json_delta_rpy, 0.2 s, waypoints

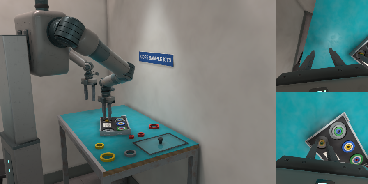R 513 149 43, 0 -1 -100, 21 -98 1, 34. L 542 421 129, 0 0 -100, 26 -97 0, 64. Camera -435 -1243 612, 65 73 -22, 74 -67 -1

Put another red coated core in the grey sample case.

{"right": {"position": {"x": -5.4, "y": -41.8, "z": 20.0}, "rotation": {"roll": 0.2, "pitch": 0.1, "yaw": -0.8}}, "left": {"position": {"x": -0.1, "y": -0.2, "z": 0.1}}}
